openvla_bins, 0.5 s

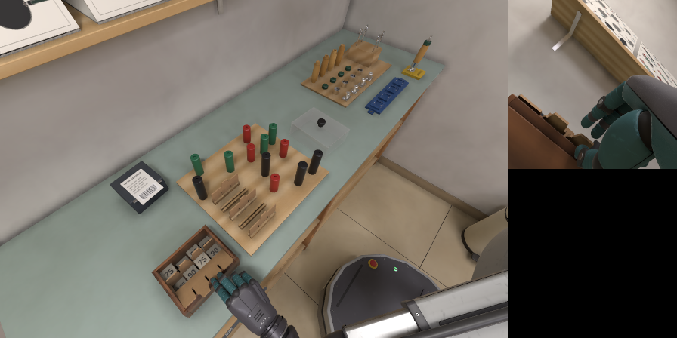R -75 268 551, -61 -23 76, -39 -74 -54, 18, tips 15 32 122, 24 67 123, 6 63 123, -9 31 78, -18 32 70. Base. Camera 1538, 0 -59 -81

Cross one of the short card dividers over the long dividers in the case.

125 127 133 128 128 128 6 128 134 128 128 123 127 128 120 128 128 128 128 128 128 128 128 128 128
